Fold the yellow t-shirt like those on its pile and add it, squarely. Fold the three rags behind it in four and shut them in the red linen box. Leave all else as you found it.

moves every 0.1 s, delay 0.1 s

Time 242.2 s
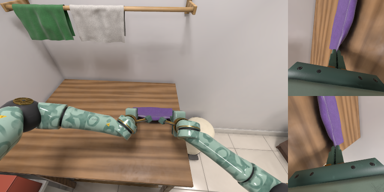C546 R537640342494567574504426567002e593607252 L489640345515567573496574433002e416572298 E500546

R499514481506500500500 L499514480505500500500e500517491
R499513479505500500500 L499513479504500500500e500518491
R499512478503500500500 L499512478503500500500e500517491
R499511478502500500500 L498511478503500500500e499515491
R498510478 L499509479
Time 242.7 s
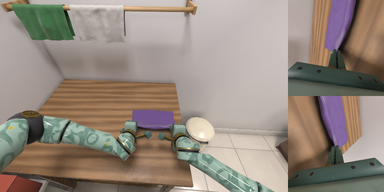C546 R536646333495561579504421562002e595609244 L489647336515562577496578438002e416579294 E500546

R499506485 L499506486
hold
hold
hold
hold
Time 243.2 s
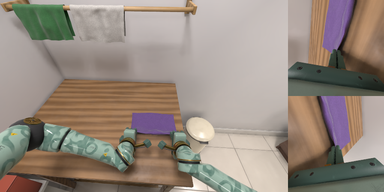C546 R536649327495561579504421561002e595609239 L488649330515561578496579439002e416582292 E500546

hold
R500496496501500500514 L500495496500500500514
R499492492 L500492492
R499492488500500500500 L499492487
R499493486499500500500 L499494486
R499494485499500500500 L499495486499499500500
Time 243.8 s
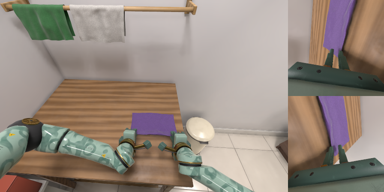C546 R535647323495560579504421561016e596609236 L488647326515561578496579439016e414583290 E500546

R499495486499500500500 L499494487
R500494490499500500500 L499493489499500500500
R500493493 L499493493e498497501
R500491496 L499491496
R501489497 L499489497
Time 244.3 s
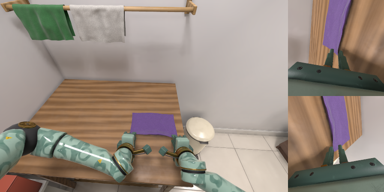C546 R535644318494562578504422562016e597609233 L488644321515562577496578438016e413584289 E500546

R501487498 L499487498
R502485498 L498486499
R502484499 L498484499
R502485499 L498484499
R501490500 L499489500
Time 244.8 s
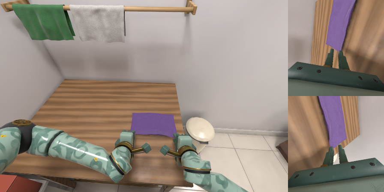C546 R536636317494562578504422562016e598608232 L487636320515562577496578438016e410581290 E500546

hold
hold
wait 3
L500500499
hold
L500500499
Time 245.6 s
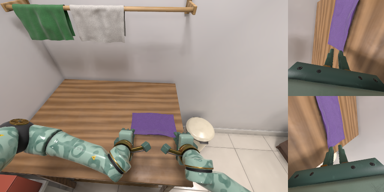C546 R536635317495562579504422562016e598608233 L487635320515562577496578438016e410581290 E500546

hold
hold
R500485509502500500522 L494485509503500500522e494488504
R499470519505500499500 L488471519505500500500e487479507
R498463524506500499500 L486463525506500499500e483475506
R497463523506500500500 L486463524506500499500e483476504
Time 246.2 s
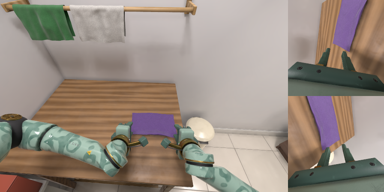C546 R536625323495557582503418558038e596609237 L483625326515558580497582442038e405574292 E500546

R497462523506500500500 L487463523507500500500e484475503
R496463522507500500500 L487463523507500500500e485476502
R495463522507500500500 L487462523507500500500e485476501
R494463521506500500500 L487463522506500500500e485477500
R494461521506500499500 L488462521506500500500e486477499
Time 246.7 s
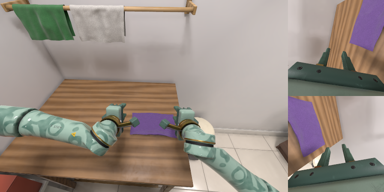C546 R534608333495549587503413549038e592609246 L477608337515549586497587451038e399564293 E500546

R493462521507500499500 L488462520507500499500e487477498
R493462521507500500500 L488462520507500499500
R493462520507500500500 L489462520507500500500
R492461519508500500500 L489461520508500500500
R490461519509500499500 L489462519509500499500
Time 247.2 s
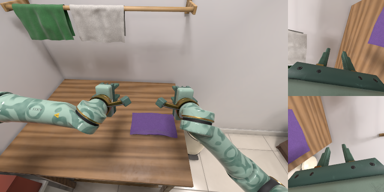C546 R530586345496537593502407537038e582607263 L470586349516537592497593463038e391551291 E500546

R488461519509500499500e488488527 L489461518509500499500e491482495
R487461518509500500500 L490461518509500500500e492481495
R486460518509500500500 L490460518509500500500e493483495
R485460518509500499500 L490460517509500499500e494484495
R484461517509500499500 L490460517509500499500
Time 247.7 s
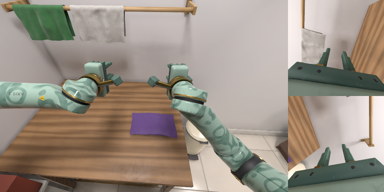C546 R523566355496522598501402522038e574601277 L465566359516521596499598478038e386542288 E500546

R483460517510499500500 L491460516509500499500
R483460516510499500500 L491460516509500499500
R483462514509500500500 L492463514509500500500
R489475509 L494476509
L498490503502500500500
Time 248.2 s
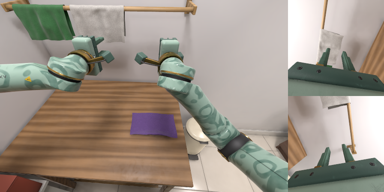C546 R515547363496508600501400508038e566592288 L461548367516508598499600492038e384537286 E500546

hold
L501500499
hold
hold
B500503500
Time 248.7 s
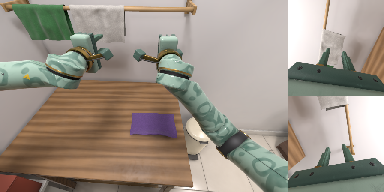C546 R515547363496507600501400507038e566592288 L461547367516507598499600493038e384537286 E500546

R500499499 B501513500
B502526501
B503538501
B504546502
B504550502
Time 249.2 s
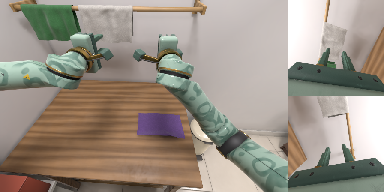C546 R515547363496507600501400507038e569592288 L460547367516507598499600493038e387537286 E500546

B503550502
L500499499 B503545502
B503535501
B502523501
hold
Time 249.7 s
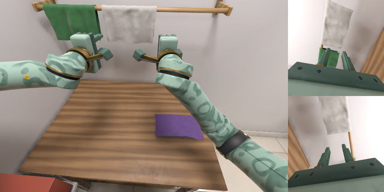C546 R516547363496507600500400507038e567592288 L461548367516507598500600493038e385537286 E500546

hold
hold
hold
hold
hold
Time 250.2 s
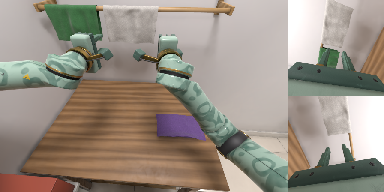C546 R515547363496507600501400507038e567592288 L460547367516507598499600493038e384537286 E500546

hold
E502496
E509479
E518457
E523442
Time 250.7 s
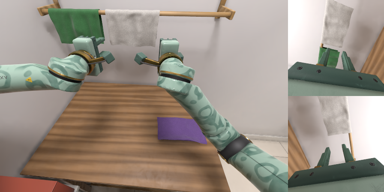C542 R519548362499507600501400507038e568593285 L464549367519507598499600493038e386538288 E502542

E521448
hold
hold
hold
hold
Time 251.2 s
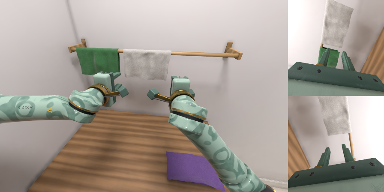C532 R529552359506507600501400507038e572597279 L474552368526507596499600493038e390542295 E506532

hold
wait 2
R498491516501500500500 L503491515501500500500
R496482533502500500500 L505482532502500500500
R496478541502500499500 L507477540502501499500
R496477541503500499500 L506478540502501499500e516489510
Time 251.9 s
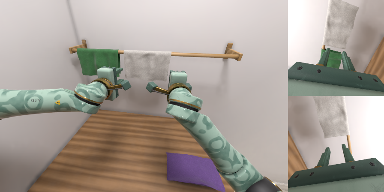C532 R528547370507505600501400505038e570590284 L476547378526505596499600495038e395540298 E506532

R495476540503500500500 L506476538503500499500e519488511
R495476540503500500500 L507476538503500500500e521488511
R495477540503500499500 L507477539503501500500e521490510
R496479536 L506479536e522492510
R497486522 L503487522e515496507
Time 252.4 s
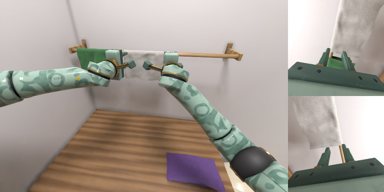C532 R525535391508501600500400501038e565573294 L480535399527501596499600499038e406534304 E506532

R499494508501500500500 L501494507501500500500e505498502
R500498500
hold
hold
hold
hold
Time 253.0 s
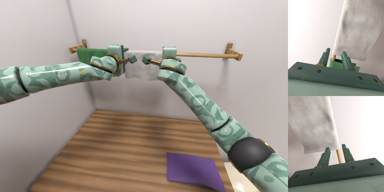C532 R525534393508500600500400500038e565571295 L480534401527500596499600500038e407534304 E506532

R499500499
hold
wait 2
R501498503497500501500 L501499505497500500500
R502497506495500501500 L501498511495500500500
R502497507494500501500 L501497514494500501500
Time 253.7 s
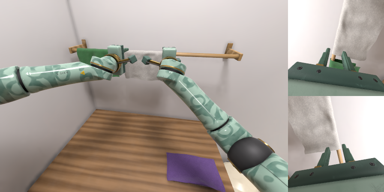C532 R525533394508503600501400503038e564569295 L480534403527503596499600498038e409532305 E506532

R502499508494500501500 L502498513493500501500
R502499509493500501500 L502500512493500501500
R502499509494500501500 L502499512494500501500
R502500509496500501500 L502500512496500501500
R503501510 L502500512
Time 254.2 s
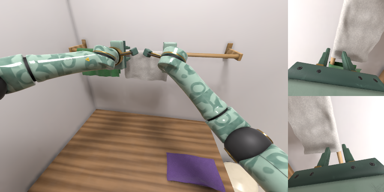C532 R526533399508513599503401513038e561563297 L481534410527514595498599487038e415527306 E506532

R503501512499500500500 L502502513499500500500
R502502513 L502502512
R501501508 L501501507
hold
hold
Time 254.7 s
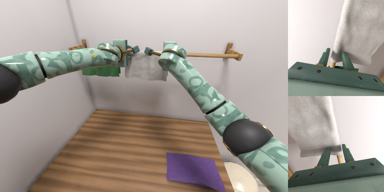C532 R527534405508515599503401515038e559560298 L482535415527515595497599485038e420527307 E506532

hold
hold
hold
hold
L499498499
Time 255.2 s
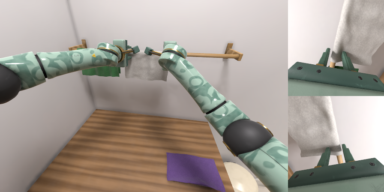C532 R527534405508515599503401515038e559560298 L482535415527515595498599485038e420527307 E506532

hold
hold
hold
R500499499500500500497 L500499499500500500497
hold
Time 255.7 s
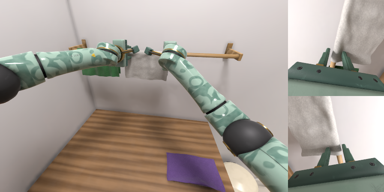C532 R527534405508515599503401515038e559560298 L482534415527515595498599485037e420527307 E506532

L500499499500500500497
R500500499500500500497
L501499499500500500497
R500499500500500500497
L500499499500500500497
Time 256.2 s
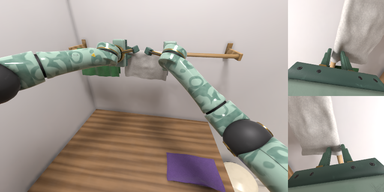C532 R527534405508515599503401515029e559560298 L482534415527515595498599485029e420527307 E506532

R500499499500500500497
L500499500500500500497
R500500499500500500497
L500500499500500500497
R500500500500500500497
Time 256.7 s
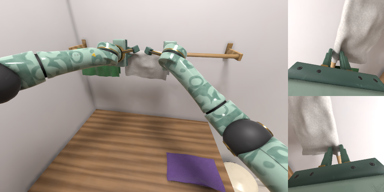C532 R527534405508515599503401515024e559560298 L482534415527515595498599485023e420527308 E506532

L500499500500500500497
R500501500500500500497
hold
R501502500499500500497
hold
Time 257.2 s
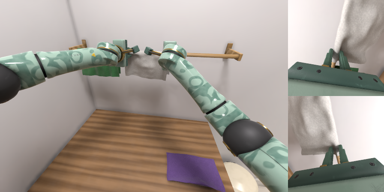C532 R527533404508514599502401514018e560560298 L482534415527515595497599485021e420527308 E506532

R501502501499500500497
hold
R501503502499500501497
hold
R501503502499500500497
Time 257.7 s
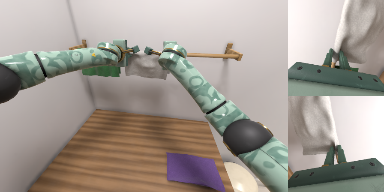C532 R527533404507514599503401514012e560560298 L482534415527515595497599485021e420527308 E506532

hold
R502502503500500500497
hold
hold
hold
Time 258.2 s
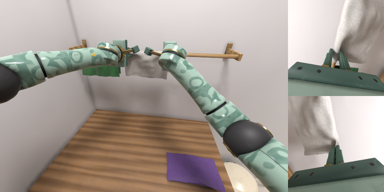C532 R527534404507514599503401514003e560560298 L482534415527516595497599485021e420527308 E506532

hold
hold
hold
hold
L500499501501500500500
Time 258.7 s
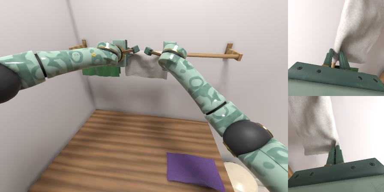C532 R527534404507514599503401514003e560560298 L482534415527516595497599485021e420527308 E506532

hold
L501499502
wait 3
R501501503 L500499501
R501501502 L500499500
R501501501 L500498499
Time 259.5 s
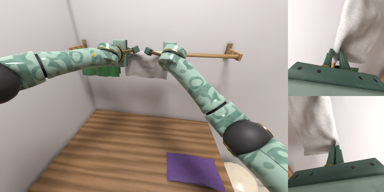C532 R527534404507515599503401514003e560560298 L482534415527515595497599485021e420527308 E506532

R501501500 L500498498
R501500499 L500498497
R500499498 L500498496
R500499497 L500498496
R500499496 L500498496
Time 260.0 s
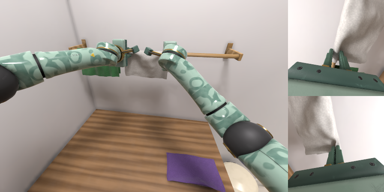C532 R527534403507515599503401515003e560561297 L482534414527515595497599485020e419527307 E506532

R500498496 L499498496500500500497
L499498497
R499499497 L499499497500500500497e498495498
R499499497 L500500497e499497499
R500499496 L500500497500500500497
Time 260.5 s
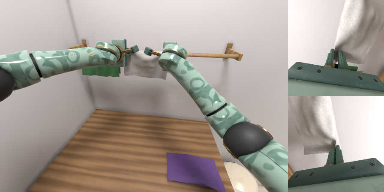C532 R527534402507515599503401515003e560562297 L481534413527515595497599485014e417526306 E506532

R500499496 L500499497
L500500497500500500497
R500499497 L500499496
R500498497 L499499496500500500497
R499498497
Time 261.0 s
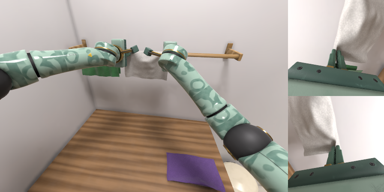C532 R527534400507515599503401515003e560563297 L481534411527515595498599485005e416526306 E506532

L500499498
R500499498
hold
L500499499501500500507
hold
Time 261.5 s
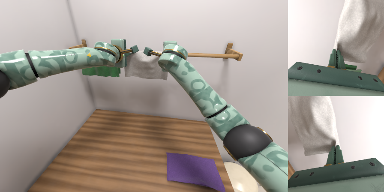C532 R526533400507515599503401515003e560563297 L481534411527515595498599485002e416526306 E506532

hold
hold
hold
hold
L499499498
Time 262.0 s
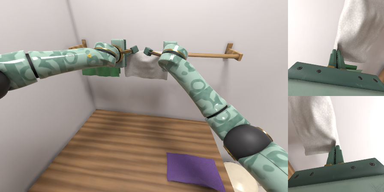C532 R526533400507515599503401515003e561563297 L481534411527515595498599486002e416526306 E506532

R500499499
L500499498
hold
R500499499
hold
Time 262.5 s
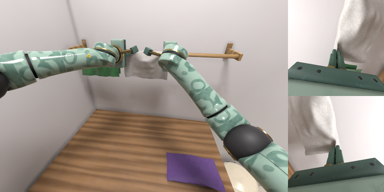C532 R526533400507515599503401515003e560563297 L481534410527515595498599486002e415526306 E506532

hold
hold
hold
hold
hold
hold
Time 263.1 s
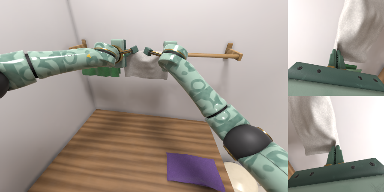C532 R526533400507515599503401515003e561563297 L481534410527515595498599486002e415526306 E506532

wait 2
R500489498501500500497 L499489494501500500492
R500479497502500500500 L498478489502500500500
R499473495 L498471487
R498473494501500500500 L498471489501500500500
R499471494 L499470491501500500500
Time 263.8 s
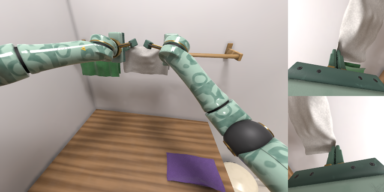C532 R526524398507513599503401513002e559558298 L480523406527513596498599487002e413521304 E506532

R499470494501500499500 L499470493e500482493
R499469493 L499469493e502479492
R499470491e499481502 L499470492
R498475489 L499475490
R498479486499500500500 L498479487499500500500
